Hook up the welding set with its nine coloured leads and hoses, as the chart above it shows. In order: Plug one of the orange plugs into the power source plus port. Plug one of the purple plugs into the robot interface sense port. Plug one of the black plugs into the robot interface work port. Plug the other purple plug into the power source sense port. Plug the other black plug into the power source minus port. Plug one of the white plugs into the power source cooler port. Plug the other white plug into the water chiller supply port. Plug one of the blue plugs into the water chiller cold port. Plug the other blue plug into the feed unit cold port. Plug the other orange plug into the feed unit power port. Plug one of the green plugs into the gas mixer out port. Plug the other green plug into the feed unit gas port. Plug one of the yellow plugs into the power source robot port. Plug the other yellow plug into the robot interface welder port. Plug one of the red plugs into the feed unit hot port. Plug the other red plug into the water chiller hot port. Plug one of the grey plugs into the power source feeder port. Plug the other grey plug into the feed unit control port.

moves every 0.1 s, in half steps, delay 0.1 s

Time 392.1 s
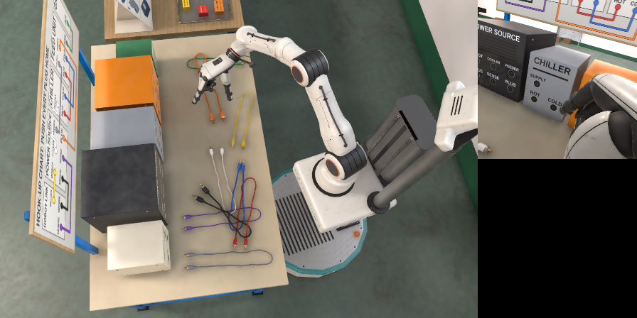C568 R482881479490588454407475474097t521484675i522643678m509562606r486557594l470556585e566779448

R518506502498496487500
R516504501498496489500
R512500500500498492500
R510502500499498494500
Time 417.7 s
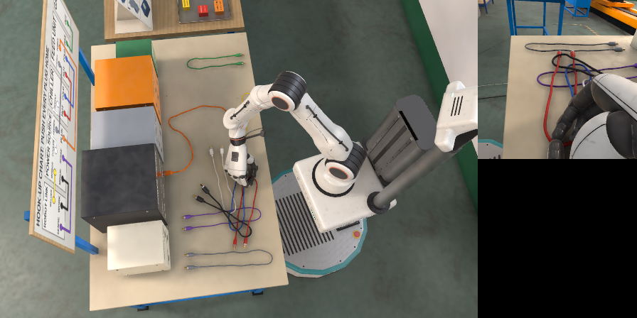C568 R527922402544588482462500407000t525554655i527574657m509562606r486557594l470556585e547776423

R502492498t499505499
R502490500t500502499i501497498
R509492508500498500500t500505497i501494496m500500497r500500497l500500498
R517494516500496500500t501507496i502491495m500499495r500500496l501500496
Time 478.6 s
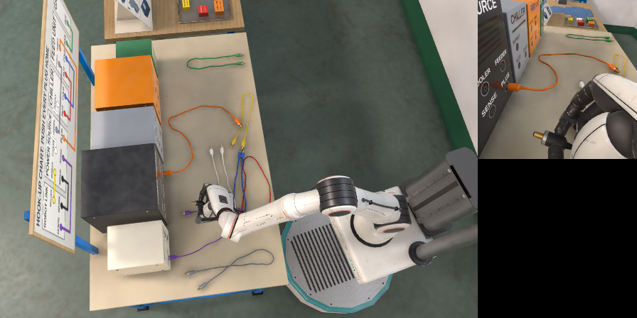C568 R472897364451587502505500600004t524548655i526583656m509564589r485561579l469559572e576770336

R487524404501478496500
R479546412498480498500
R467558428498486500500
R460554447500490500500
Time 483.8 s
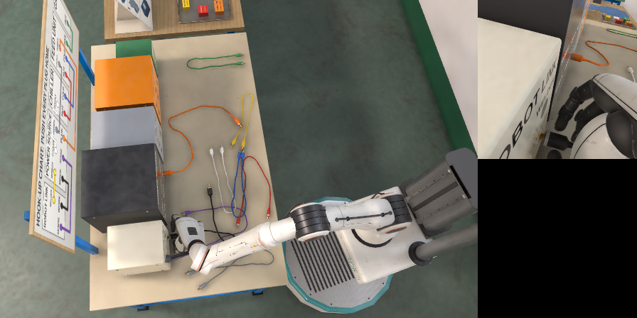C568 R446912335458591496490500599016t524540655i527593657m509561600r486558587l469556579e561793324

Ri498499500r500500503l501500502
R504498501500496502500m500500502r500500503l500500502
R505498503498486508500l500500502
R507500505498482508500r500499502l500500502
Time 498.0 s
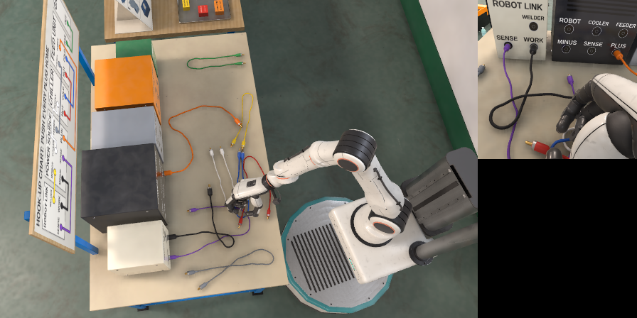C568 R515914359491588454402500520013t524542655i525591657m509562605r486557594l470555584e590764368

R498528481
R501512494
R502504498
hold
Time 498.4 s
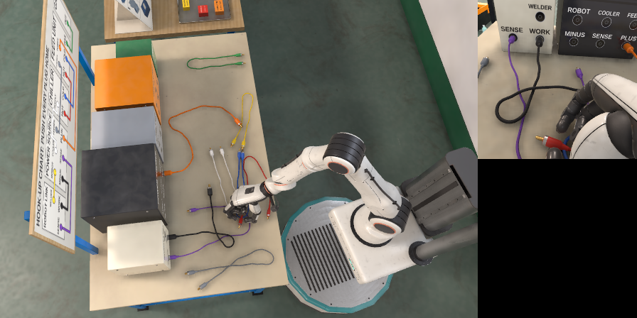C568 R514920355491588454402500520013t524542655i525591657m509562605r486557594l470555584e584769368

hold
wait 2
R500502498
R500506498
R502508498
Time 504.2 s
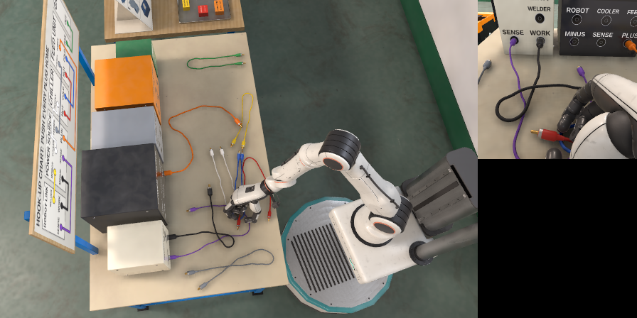C568 R514922356489585449402499518013t525542654i525592655m509562606r486557593l469556584e582772372

R499476494
R499468496i499504503
R500474498i501494497
R502488498i502490495l501499501
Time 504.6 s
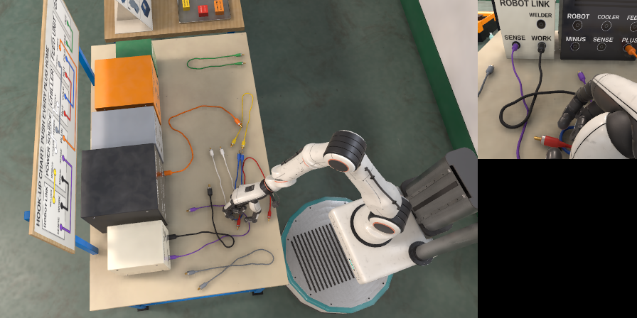C568 R513916355490585449402500518018t525542654i522601662m509562606r486557593l469556584e585769370

hold
R502498500i501495498
hold
R493504493504494499500
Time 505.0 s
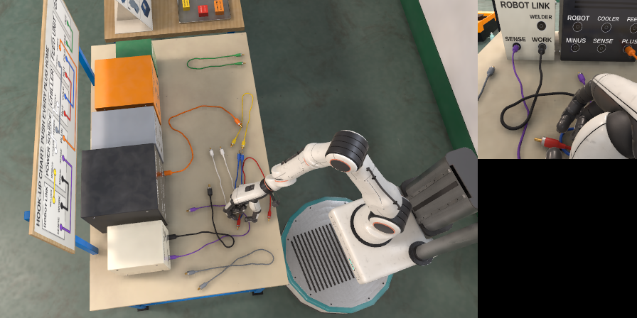C568 R514916355491585449402500518013t525543654i524591657m509562606r486557593l470555585e586768369

R485514481513486498500
R485520481510488500500
R496522491
R502516500502500500500
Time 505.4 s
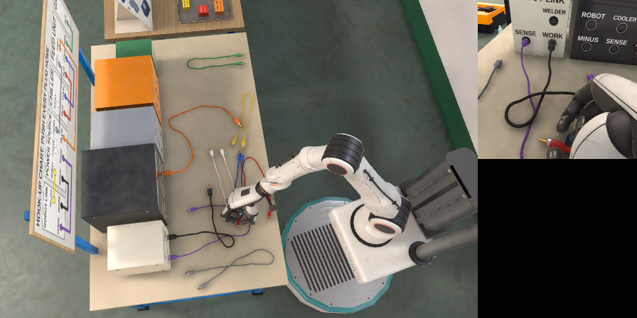C568 R511919352495588453401500510012t525543654i525591657m509562606r486557593l470555585e583769367

hold
hold
hold
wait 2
R500504500
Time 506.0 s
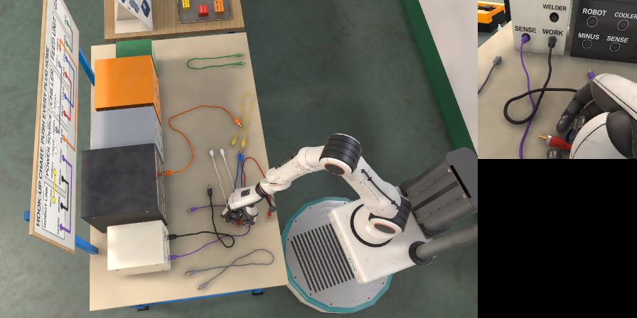C568 R511921352495588454401500511012t525543654i525591657m509562606r486557593l470555585e582770368

R500508500
R500510498
R502508498
R502498500r499501501
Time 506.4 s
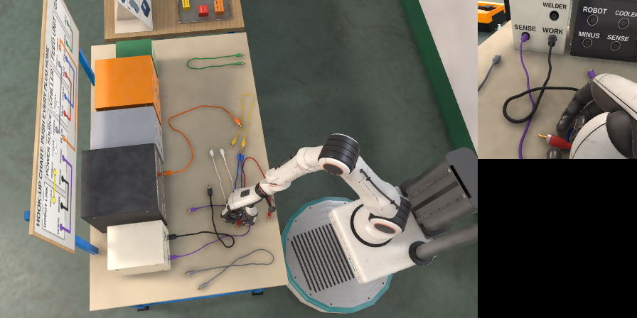C568 R511922352495588454401500511012t525543654i525591656m509562606r486557593l470555585e581772368

Rt500499500i500499500r499501500
R502498498t500502499i501496498m500500497r500501497l500501497
R502500498t500504499i501494498m500499495r500500496l501500496
Rt500505499r500500496l501501496
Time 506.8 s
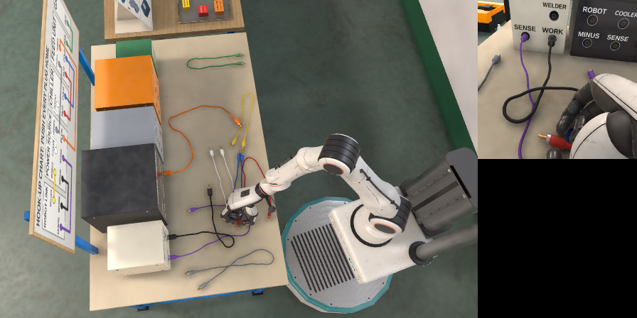C568 R511922352495588454401500511012t525543654i525589656m509562605r486557593l470555584e581771368

Ri500496499m500500495r500500496l501501496
Rt500497501i499505502m500500503r500500503l500500503
Rm500500503r500500503l500500502
Rt500501501i500499502m499501506r500500505l500499505
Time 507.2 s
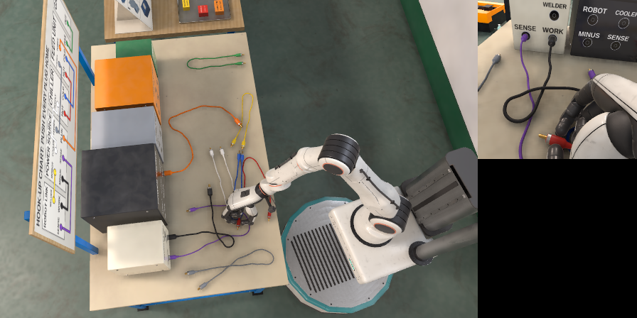C568 R511922352495588454401500511005t525547653i525585655m509561600r486557589l470556580e581771368

R502496498t500506500
R502494498
Ri500498499l501500500
R502496500t500505498i501495497m500500497r500501497l500501497
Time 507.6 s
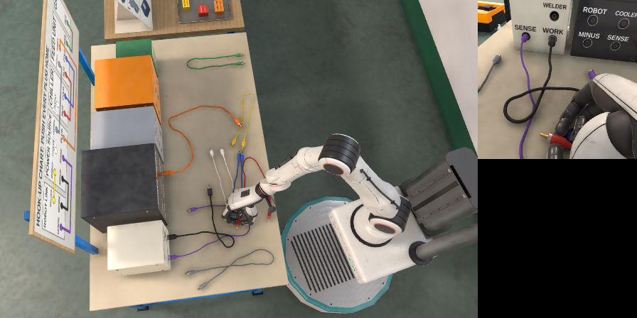C568 R511922352495588454401500511003t525549654i525585657m509562605r486557594l470555585e581771368

Rt499502501i500495500m500500501r499500500l500500499
Rt499502501m500500501r500500501l500500501
Rt501500500i500499500r500500501l500500501
Rt501507496i501494496m500500497r500501497l501501498
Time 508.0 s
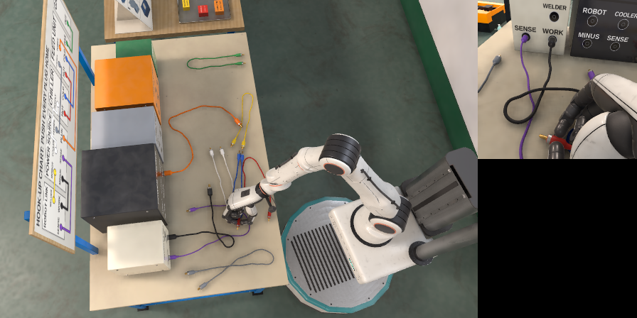C568 R511921352495588454401500511000t524552655i526582657m509562605r486557593l470555584e582771368

Rt502512493i502488492m500500495r500500496l501501496
Rt502514493i503487492r500500496
R500498500t502514494i503487494m500500495r500500496l501501496
R500492500t501509496i502491496m500500496r500500496
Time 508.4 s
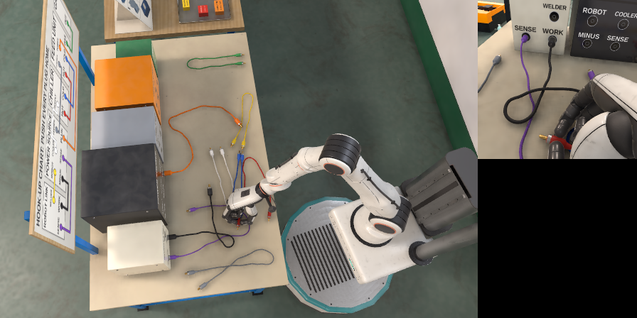C568 R511921352495588454401500511000t525552654i526581656m509562601r486557590l470556581e581771368

R502488498t500507497i500493497m500500496r500501496l501501497
R502484498m500500496r500501496l500501497
R500480498m500500496r500501496l500501497
R500480500m500500496r500501496l500501497
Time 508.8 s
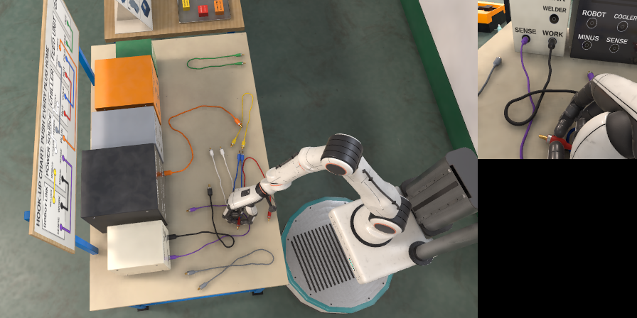C568 R511919352495588454401500511000t524552654i526581657m509562596r486558585l470558577e583769367

R502482500m500501496r499501496l500501497
R502488500
Rm500502498r499502498l500501498
hold
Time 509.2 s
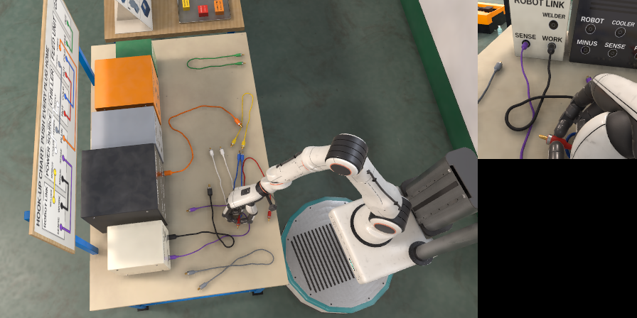C568 R511916352495588454401500511000t524552654i526581657m509563590r486559580l469559573e585767366

hold
hold
R502498502
R503498515500510500500
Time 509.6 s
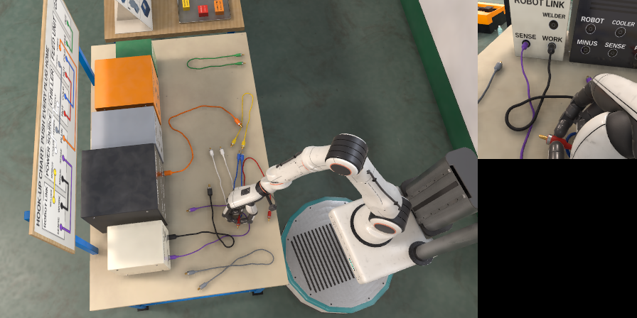C568 R511916352495588454401500511000t524552654i526581657m509564590r485560580l469560572e585767366

R504500531500518500500
R505500538500522500500
R502500539500522500500
R501500535500518500500t502508496i502492496
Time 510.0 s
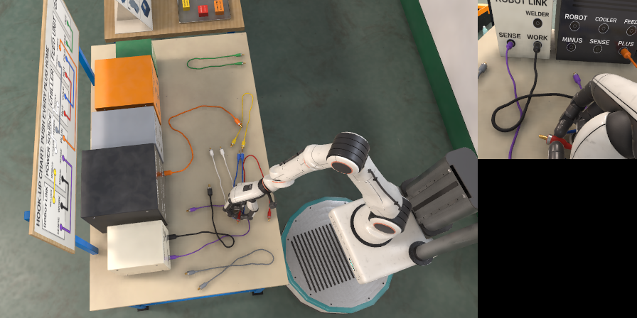C568 R512916358490588454402500522000t524552654i526581657m509564590r485560580l469560572e586767367

R500502533500512500500t501507497i501493497m500500499r500501499
R498504530500510500500
R498504532502510500500
R498502532502510500500
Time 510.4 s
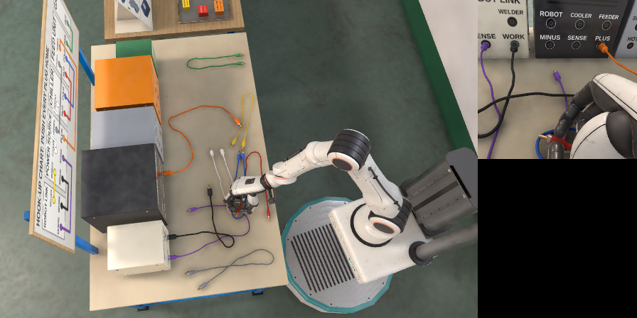C568 R511917365485588455405500532000t524552654i526581657m509564589r486561579l469560572e587767370

R498502528502508500500
R499502516
R501500504500502500500
hold
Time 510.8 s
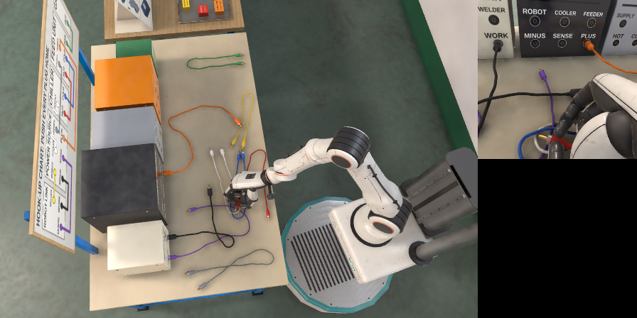C568 R511918371482588456407500537000t524552654i526581657m509564589r486561579l469560572e587768372

hold
R506500513500490500500
R511502527500478500500
R514502531500474500500t502508496i502492495
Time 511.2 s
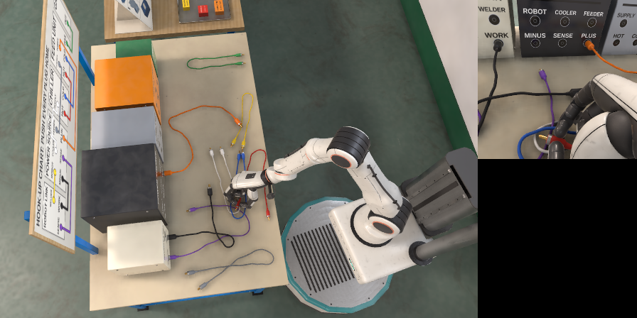C568 R511918372484588456406500535000t524552654i526581657m509564589r486561579l469560572e587768373

R513502529500476500500t502510495i502490494
R511508518500484500500t502512494i502489493
R506512509500492500500t501513493i502488493
R504510501t502515492i503486492
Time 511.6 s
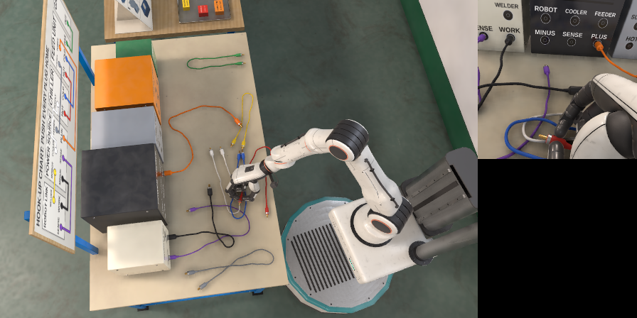C568 R514919378491588454402500519000t525552654i526581656m509564589r486561579l469560572e588771380

R500502500t502514493i503487493
Rt502513494
Rt501508496i501492496
Rt501507497i501493497
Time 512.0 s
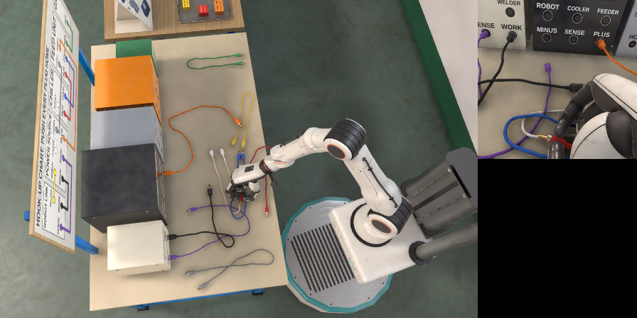C568 R514920378492588454402500518000t525552654i527581657m509564589r486561579l469560572e587773381

Rt500503498i500497498m500499503r500499502l501499502
Rt500496500i499504499m500499508r500498505l501498504
Rt500491500i498509500m500498514r500497511l501496510
Rt500490501i498510501m500499513r500498507l501498506
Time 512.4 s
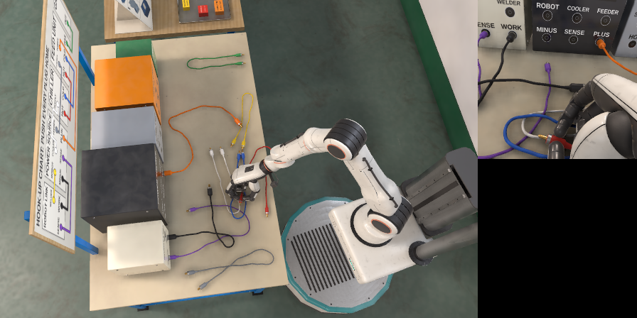C568 R514920378492588454402500518000t524552654i526582656m509563592r486560581l469559574e587773381

Ri499506501l500499503
Rt500498500r500500503l500500502
hold
Rm500500501r500500503
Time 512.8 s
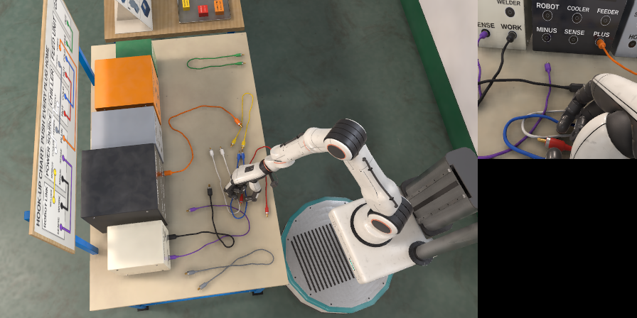C568 R514920378492588454402500518013t524542655i524591657m509562605r486558589l469556580e587773381

Rr500500503l501500502
hold
Rl501500502
R502496498l500499501
R502486498
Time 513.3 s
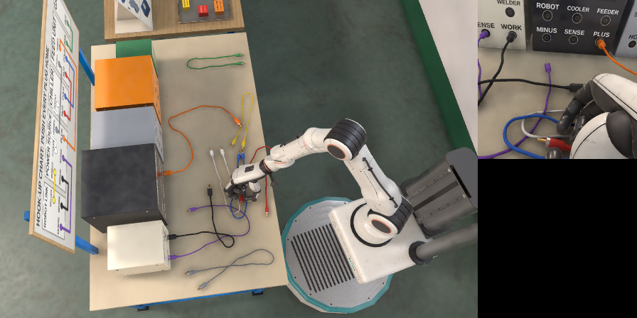C568 R514920378492588454402500518012t524543654i524591657m509561605r486558594l470556584e587773381

R502472502
R504450519
R508438532500498500500
R507454526
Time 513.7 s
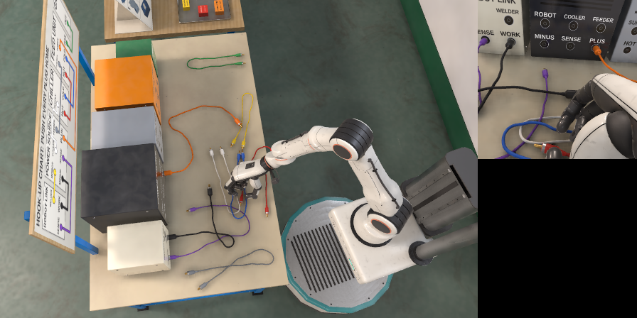C568 R515913381491588454402500518012t524543654i524591657m509561605r486558594l469555584e591769379

hold
hold
hold
hold
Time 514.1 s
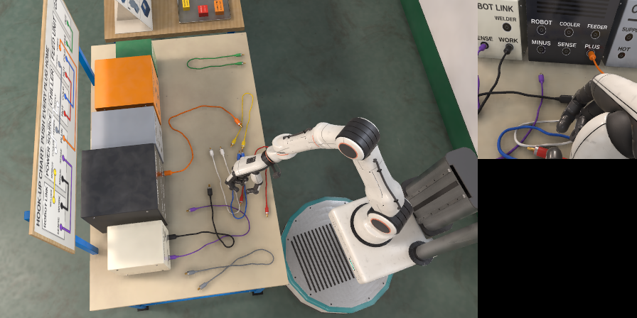C568 R515909383492588454402500517012t524543654i524591657m509561605r486558594l469555584e594766378

R496484499500512502500
R490472500501526504500
R486470499501536504500
R484476501501544504500
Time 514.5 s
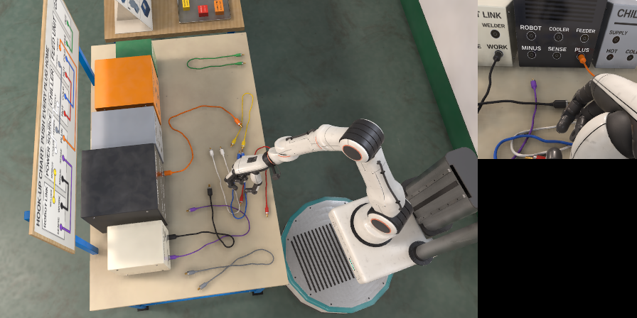C568 R513905384484588455405498530012t524543654i524591657m509561605r486558594l469555584e596764376

R482482500503544505500
R482486500504542503500
R482490500504538503500t499495500i499504499
R484490501505536503500t499489501i499510499
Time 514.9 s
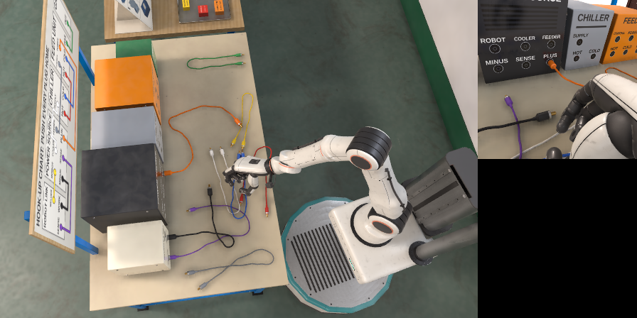C568 R508902384469588464419495558012t524543654i524591657m509561605r486558594l469555584e599759367

R482492500505534503500t497485509i497515509
R484494499504532503500t496485517i497517520
R482494500504532503500t498484519i498516519
R482494500506534501500t501487513
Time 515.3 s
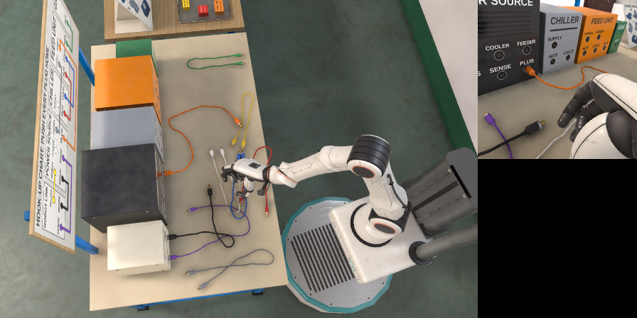C568 R504900385460588473434493574036t522528664i521608667m509562605r486558594l469555584e598757361

R482496498506534501500t501492505i500505503
R482496498506532501500
R480496500506532501500t500499500
R478498500504534501500t500499500
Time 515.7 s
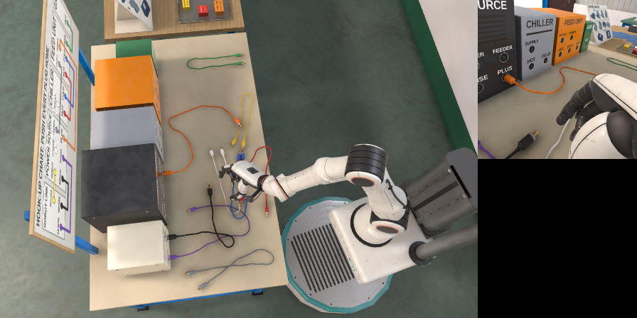C568 R499899386453587487456490589054t521515676i521618678m509562605r486558594l469555584e595758354

R478498500506536501500
R476498499506536499500
R476500499506538499500
R471500500506542499500
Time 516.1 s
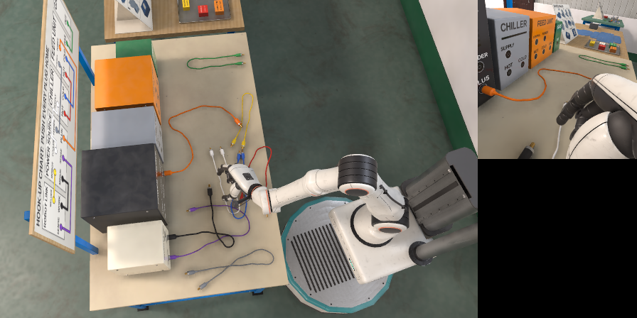C568 R494899387451587502482487597054t521514676i521619678m509562605r486558594l469555584e589760348

R470504498506544499500
R468506498506546499500
R465510499509550498500
R465514499507548497500
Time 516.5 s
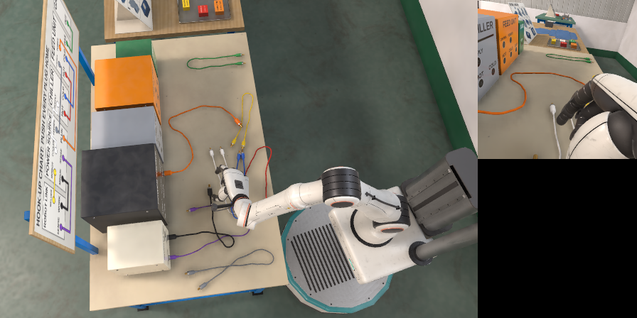C568 R487899388455587522515483597054t522514676i521619678m509562605r486558594l469555584e579768342

R472522498505534497500
R478528500504522499500
R489520502
hold
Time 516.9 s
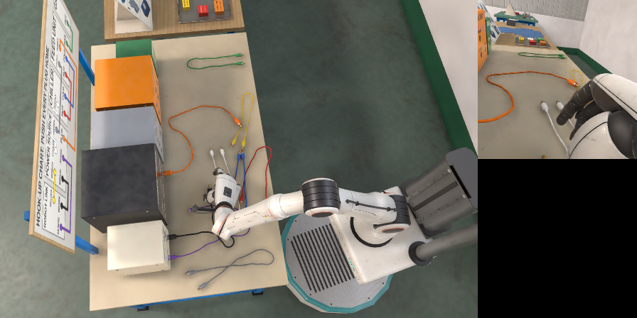C568 R482905388463587534537480591054t522514676i521618678m509562605r486558594l469555584e567780338

hold
hold
hold
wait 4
R504512503
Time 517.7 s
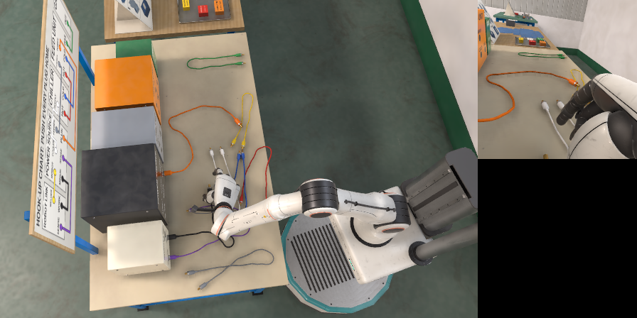C568 R481905388463586534537480591054t522514676i521618678m509562605r486558594l469555584e566782338

R503528505
R503536505
R504530503
R507524504
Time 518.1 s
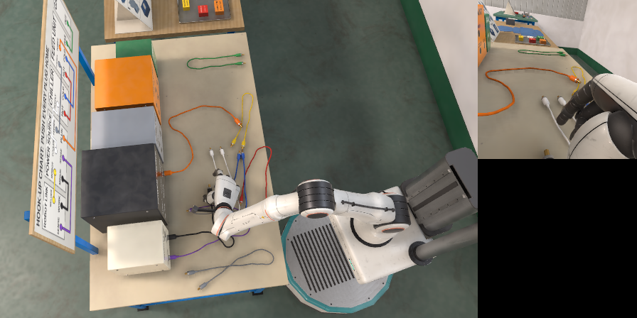C568 R481910389463586534537480591054t522514676i521618678m509562605r486558594l469555584e564785338

R509514504
R520506504
R527500505
R531498506
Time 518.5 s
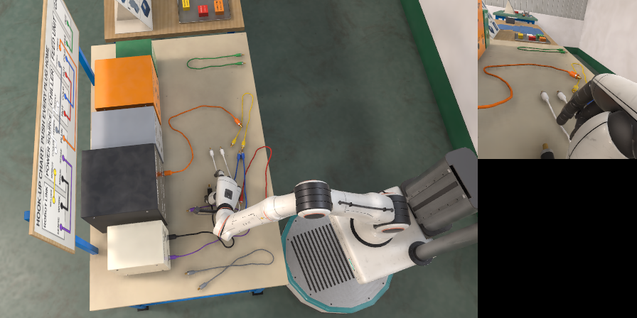C568 R483914390463586534537480591055t522514676i521618678m509562605r486558594l469555584e563786339

R531498508t498500500
R531498508
R527496505
R514478503
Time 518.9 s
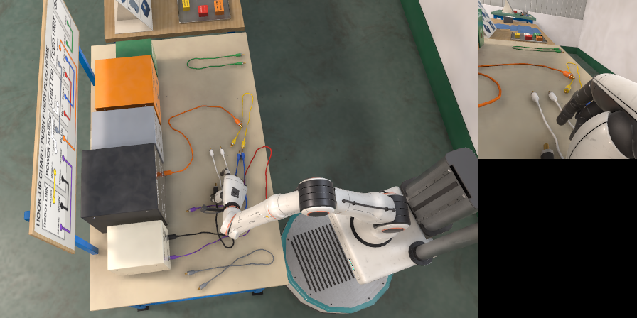C568 R489914391463586534537480591055t522514676i521618678m509562605r486558594l469555584e565783340

R500466498498504500500t500503500i501497500
R491476486493510503500t501505500i501495500
R489496475489518506500t501506499i501493496
R491506472486522507500t501509492i500489485
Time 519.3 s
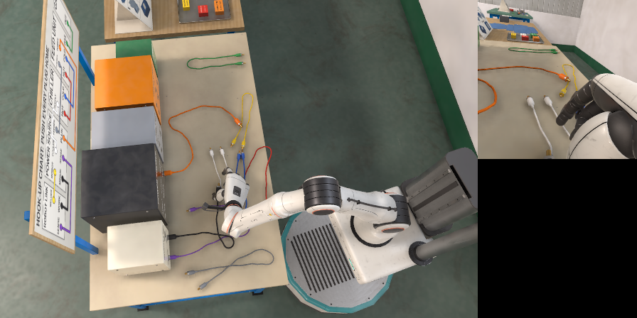C568 R491909390463587533540483590051t521516676i521616678m509562605r486558594l469555584e568780339

R491506472484522509500t501511483i501489480
R492506470484520509500i502490484
R493504472484518507500t499502492i501497493
R497502483489512504500t501505493i501496498
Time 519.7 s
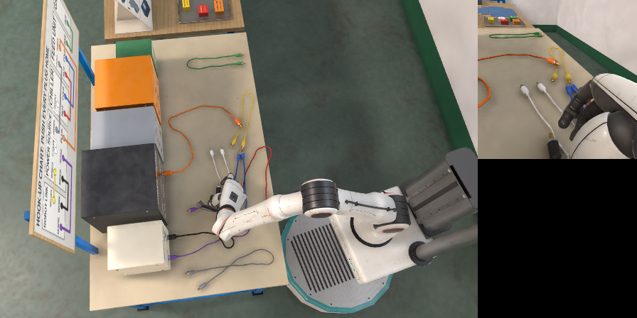C568 R488911384462588530555495583031t523529662i523601658m509562605r486558594l469555584e566781338

Rt502508494i500500501
Rt502513493i501495499m500500497r500500497l501501498
Rt500501499i500499500m499500500r500499500l501500500
R500496500500498500500t500499500i501496498m499500500
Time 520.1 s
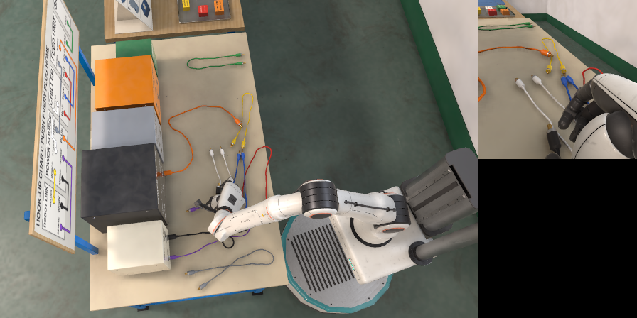C568 R487911381462588528559500580022t524537654i524598657m509562605r486558593l470555584e566782338

R498478498500488500500t500496501i500501500m500500502r500500502
R495458493500476500500t500502500i500497500
R488450487500462500500t500505500i500496500
R479454484500452500500t500506500i500495500
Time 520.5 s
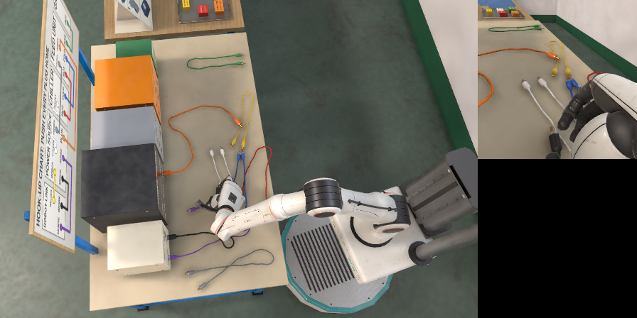C568 R486907381460588524552500586021t524536654i524596656m509561605r486557594l470555584e570778338

R475466481500446500500t500502500i500499500r500500499
R472478478500444500500t501505498i501495498m500500497r500500497l500501498
R470494478500444502500t500501500i500498500m500501500r499500500l500501500
R466508477498446502500t501501499i501495498m500500499r500500499l500500499
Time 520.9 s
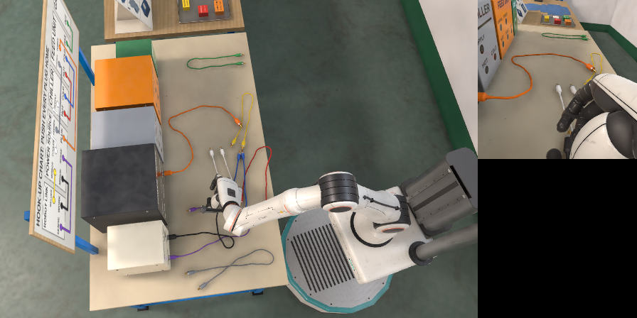C568 R481900376455589510520499598014t524541654i524593656m509561605r486557594l470555584e578769339

R464526477498450502500t500498501i500501501m500500502r500500502l500500501
R465542479500456502500t500499501
R471550482500472502500r500500501
R478542489498488502500
